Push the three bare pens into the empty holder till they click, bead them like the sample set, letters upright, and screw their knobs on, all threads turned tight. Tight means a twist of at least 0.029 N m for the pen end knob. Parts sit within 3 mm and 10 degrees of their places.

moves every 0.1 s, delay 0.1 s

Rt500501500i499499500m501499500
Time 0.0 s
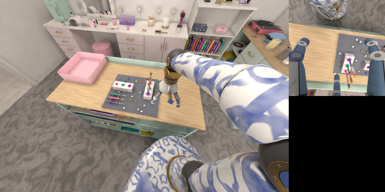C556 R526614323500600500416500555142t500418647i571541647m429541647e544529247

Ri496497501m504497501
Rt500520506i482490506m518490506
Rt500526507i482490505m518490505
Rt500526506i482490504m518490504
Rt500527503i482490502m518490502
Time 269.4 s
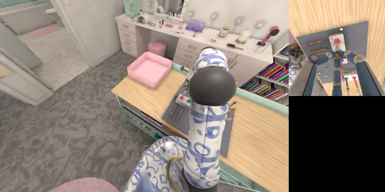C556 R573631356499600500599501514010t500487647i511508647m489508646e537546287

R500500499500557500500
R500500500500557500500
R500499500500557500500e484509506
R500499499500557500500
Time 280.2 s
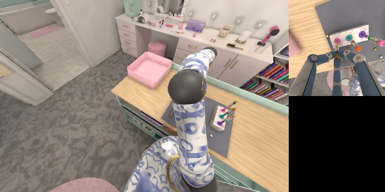C556 R573631356499600501508501400009t500488646i512505647m489507646e526552291

R500499499500548501500e487513508
R500499500500530500500t501506497i486500493m508493495
R499500500500511500500
Rt501506497i486500494m507491495
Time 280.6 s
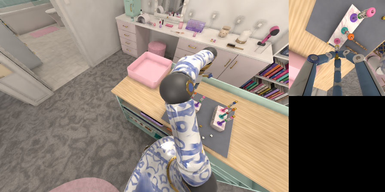C556 R573631356499600501450501413009t500487646i512504647m490508646e521556294

hold
Rt501505498i491498496m505494497
Rt500502499i497500499m502498499
Rt500499500i501500500m500501500
Rt500499500i501501500m499501500
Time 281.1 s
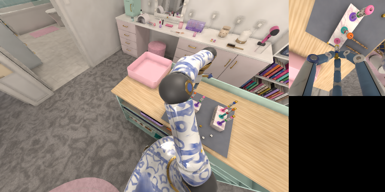C556 R572631356499600501447501415010t500486647i511506646m490508646e521556294

Rt500498500i501501500m498501500
Ri501501499m497501500
Rt500495499i505503499m494503500
Rt500493500i506504500m493503501
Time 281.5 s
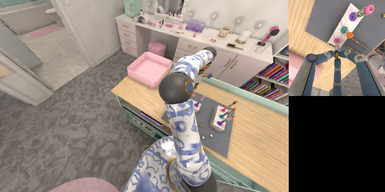C556 R572631356499600501447501415015t500484647i513507646m488509646e521556294

Rt500494500m494502501
Rt500497500m496501500
R500499500m497500500
R500495500
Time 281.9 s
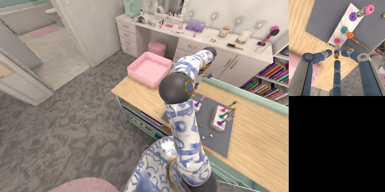C556 R572631356499600501447501415028t500478647i519511647m482512646e521556294

R500491500500498500500
R500487500500494500500
R500486501500488500500
R499487503500480500500
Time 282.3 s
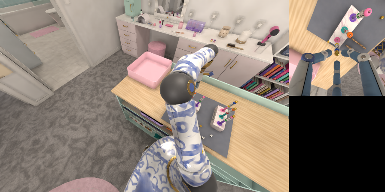C556 R572627356499600501452501412028t500478646i519511647m481511646e521555293

R498490505500473500500
R498494506499467499500
R498497506500463499500
R497499506500462500500
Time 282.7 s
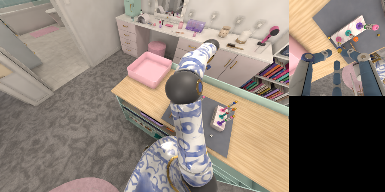C556 R571623359499600501492501400028t500478646i519511647m481511646e525553292

R497499506500462500500
R497499506500462499500
R497499507500461499500
R498499506500462500500e506499501
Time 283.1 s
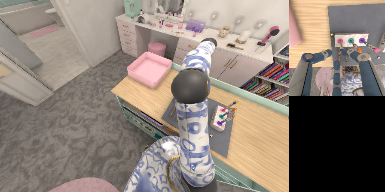C556 R570623361500600501546501411029t500478646i519511647m481511646e529551291

R498499506500461500500
R497499506500461500500
R497499506500462500500
R497499506500462500500
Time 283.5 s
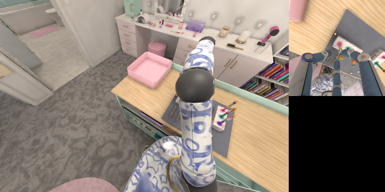C556 R569623364500600501587501450029t500478646i519511647m481511646e532550292

R497499506500461500500
R498499507500462500500
R498499507500462499500
R498499506500462499500
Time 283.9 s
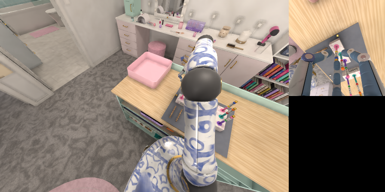C556 R568623367500600500600500504029t500478646i519511647m481511646e536550292

R497498506500462500500e505502503
R497499506499462500500
R497500506499462500500
R498502506500464500500
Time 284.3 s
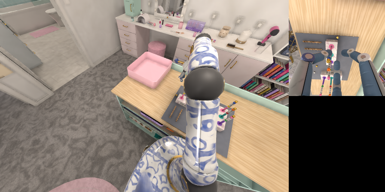C556 R567622369500600500583500556029t500478646i519511647m481511646e538551293

R498507505500467500500
R498517504500474500500
R498527503500481500500
R499538502500489500500
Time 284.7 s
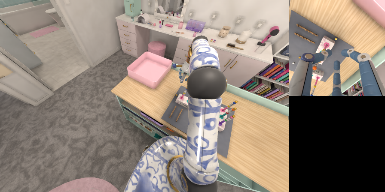C556 R566627371500600500552500586029t500478646i519511647m481511646e541552294

R499546501500495500500
R500550500500498500500
R500551500e496515513
R500546499e496515513
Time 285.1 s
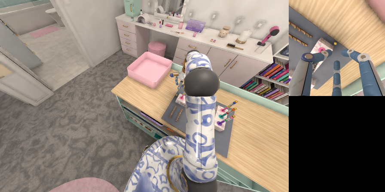C556 R566647372500600500544500590029t500478646i519511647m481511646e541556299

R500538499
R500527500
R500517500
R500508500
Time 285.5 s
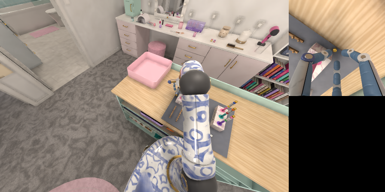C556 R565662372500600500545500590029t500478646i519511647m481511646e540562303

hold
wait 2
R502503498
R503508497
R505512496
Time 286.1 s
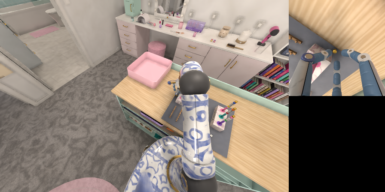C556 R566663371500600500545500589029t500478646i519511647m481511646e540562304

R505515496
R503515497
R501512499
R500509500
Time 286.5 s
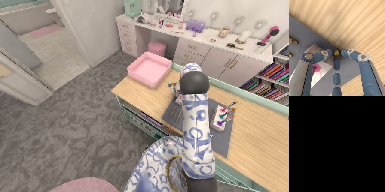C556 R567669370500600500545500589029t500478646i519511647m481511646e541564305

R500506500
hold
hold
hold
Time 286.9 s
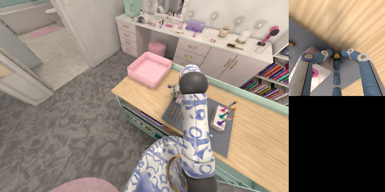C556 R567672370500600500545500589029t500478646i519511647m481511646e541566306

Rt500505500i496498500m504498500
hold
Ri496498500m504498500
Rt500505500i495497500m504498500
Rt500505500m504498500
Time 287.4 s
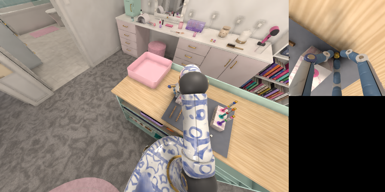C556 R567672370500600500545500589020t500482646i515509647m484509646e541566306

Ri495497500m504497500
Rt500505500i495497500m504497500
Rt500501500i499500500m504497500
Ri498499498m501499499
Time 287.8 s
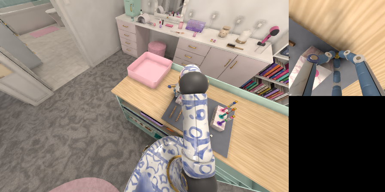C556 R567672370500600500545500589011t500487647i511507648m487507647e541566306

Ri498499498
R500501500t500501499m500500499
R500503500i499499499m501500499
R500503500
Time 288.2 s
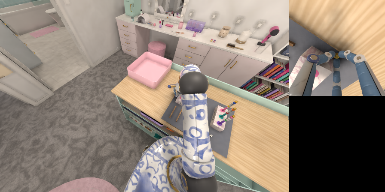C556 R567672370500600500545500589012t500486647i511507647m487507647e541566306

hold
hold
R500498500t500503499i496497499m504498499
R500493500i495497498m505498498
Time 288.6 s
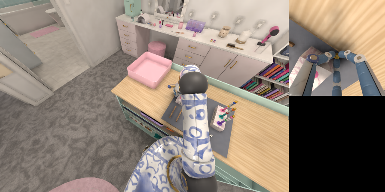C556 R567672370500600500545500589012t500487646i512507646m487507646e541566307

R500485500t500504498
R500477499
R500468500m504497498
R500460500
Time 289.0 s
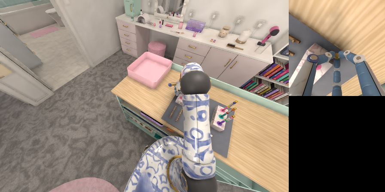C556 R567667370500600500545500589010t500487646i511506647m488507646e541563304

R500453500t500503499
R501447500e497484485
R501444500
R500446500
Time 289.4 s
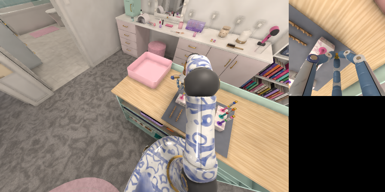C556 R568644370500600501545500590010t500487646i511506646m488507646e541556298

R502451498500496500500
R505459495500490500500
R508470490499481500500
R511482486499473500500
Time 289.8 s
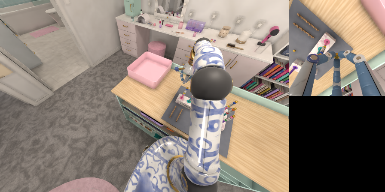C556 R569627369500600501538499592010t500487646i511506646m488507646e542550293

R514493482499467500500
R516499479499462500500
R517501478499460500500
R517502478499459500500
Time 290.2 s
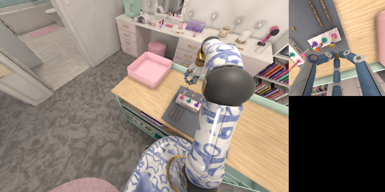C556 R574622362500600500493500600010t500487646i511506646m488507646e546545286

R517502479499460500500
R516502480500461500500e507491486
R514502481500466500500
R511503484499472500500
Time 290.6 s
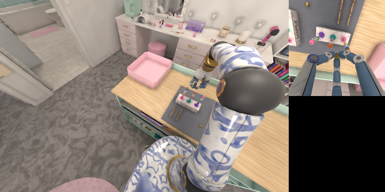C556 R582623352500600501434499575010t500487646i511506646m488507646e551540280

R508504490499480500500
R505504494500488500500
R502503497500495499500
R501502499
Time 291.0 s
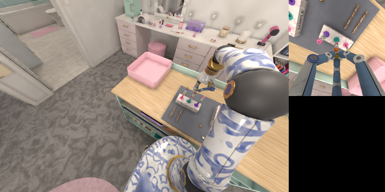C556 R585625348500600500417500556010t500487646i511506646m488507646e553539277

R500502500500500500500
R500501500
hold
hold
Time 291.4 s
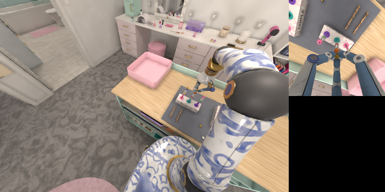C556 R585625348500600500417500556010t500487646i511506646m488507646e553539277

R500501500
R500503500
R500505500
R500507501
R501507501
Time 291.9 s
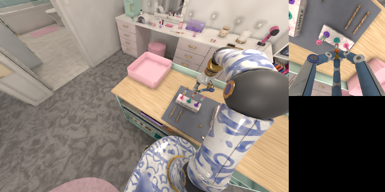C556 R585627348500600500417500556010t500487646i511506646m488507646e553539277

R501507500
R500505499
R499504500
hold
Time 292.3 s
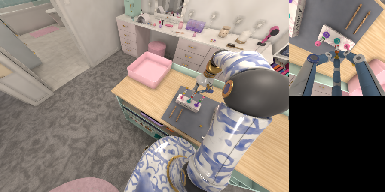C556 R585630348500600500417500556010t500487646i511506646m488507646e553539278

R500502500i496499498
hold
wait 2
R500501500500524500500
R500501501500548500500
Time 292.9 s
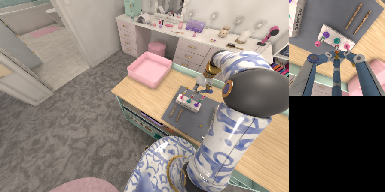C556 R585630348500600500419500559010t500487646i511506646m488507646e553540278

R500501501499558500500
R500501501500559501500
R500501501500560501500i497498499e488504507
R500501500500561500500
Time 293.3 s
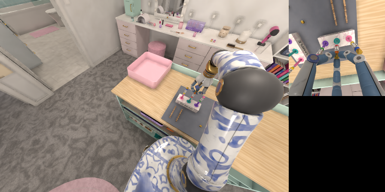C556 R585630348499600500488500599010t500487646i511506646m488507646e551540280

R500501501499560500500
R501501501500560500500
R501502501500560500500
R500501500500560500500
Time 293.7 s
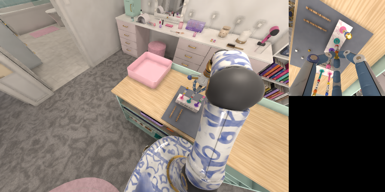C556 R585630349499600499568501574010t500487646i511506646m488507646e546542283

R501501500500560501500e487505507
R501502500500559501500
R501501500500561500500
R501501500500560500500
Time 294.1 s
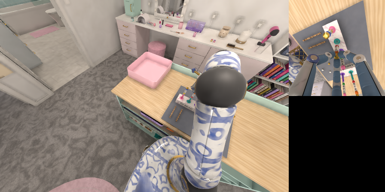C556 R585630349498600500600502496010t500487646i511506646m488507646e541544285

R501501500500560500500
R501501500500560500500e484510509
R500501499500560500500
R500501499500560500500
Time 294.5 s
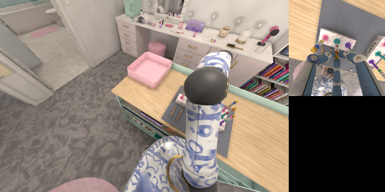C556 R586630349498600501570502429010t500487646i511506646m488507646e536547288

R501501499500560500500
R500502500499560500500
R500502500499560501500e483516513
R500501500500556500500
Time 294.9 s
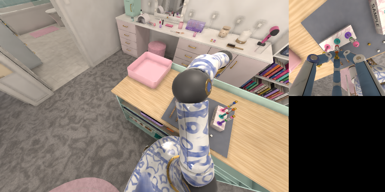C556 R586630348499600501491501400010t500487646i511506646m488507646e529551292

R500501500500536500500
R500501499500514500500
hold
hold
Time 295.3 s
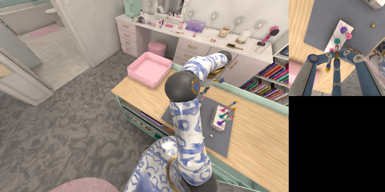C556 R586631348499600502442501419010t500487646i511506646m488507646e525555295

R500501500i497499499m503497498
Rt500501500i499500500m501499500
Rt500499500i501500500m499500500
Rt500498500i501501500m499501500
Rt500498500i502501500m498501500
Rt500497500i502501500m498501500
Rt500496500i504502500m496502500
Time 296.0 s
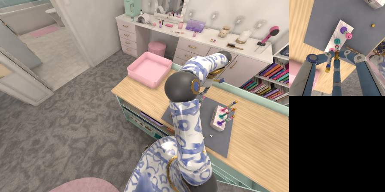C556 R586631348500600502442501419014t500485647i512507647m487508646e525555295

Ri504502500m498501500
Ri503502500m498501500
Rt500499500
R500500500500496500500t500499500
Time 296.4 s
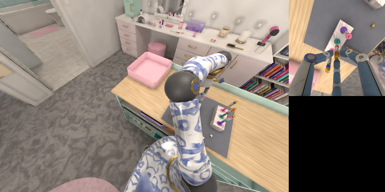C556 R586631348500600502442501419021t500482647i516509647m484509646e525555295

R500500500500477500500
R500500500500455500500
R500499500500443500500
R500499500500441500500e514488491
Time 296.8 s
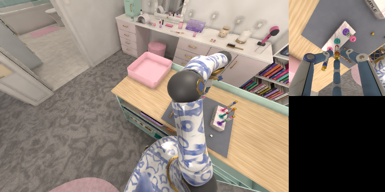C556 R585631348499600501471501404022t500481647i517509647m483510646e528553293

R500500500500441500500
R500500500500441500500
R501499500501441500500
R501499500501441500500
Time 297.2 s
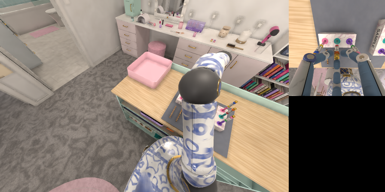C556 R585631348498600500554501416023t500481647i517509647m483510646e534548289

R500500500500441500500e512494493
R500500500500441500500
R500500500500441500500
R500499500500441500500
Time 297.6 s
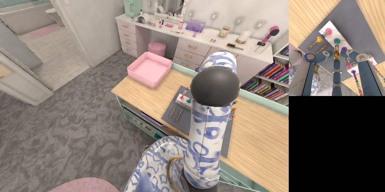C556 R585631348498600500597502475023t500481647i517509647m483510647e540544286

R500500500500442500500
R500500500500441500500e509496495
R500500500500441500500
R499500500500440500500
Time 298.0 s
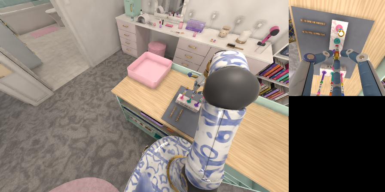C556 R585631348499600499582502557023t500481647i517509647m483510647e545542283

R500500500500441500500
R500500500500441500500
R500499500500441500500
R500499500500441500500e507498496
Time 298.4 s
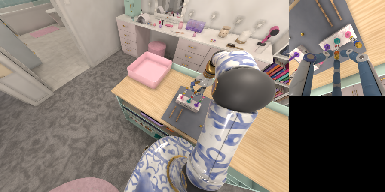C556 R585631348500600499500501600023t500481647i517509647m483510647e549541281

R501500499500442500500
R500500500500441500500
R500499500500441500500
R500499500500441500500
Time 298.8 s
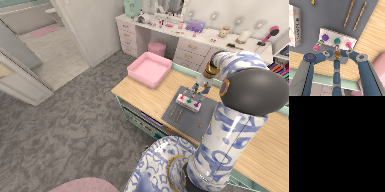C556 R586631348500600500431500573023t500481647i517509647m483510647e553540279

R500500500500441500500
R500500500500441500500
R500500499500441500500e506499496
R500500499501445500500
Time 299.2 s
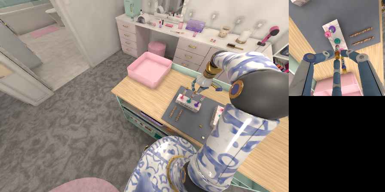C556 R585631348500600500401500484023t500481647i517509647m483510647e557539277

R500500500501464500500
hold
R500500500500498500500
hold
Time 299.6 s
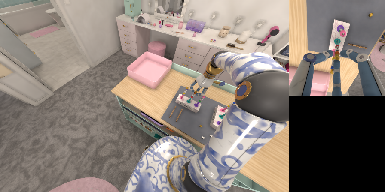C556 R585631348500600502422501437023t500481647i517509647m483510647e559539276

Rt500503500i497499500m502499500
Rt500505500i495498500m504498500
Rt500505500
Rt500505500i495497500m504498500
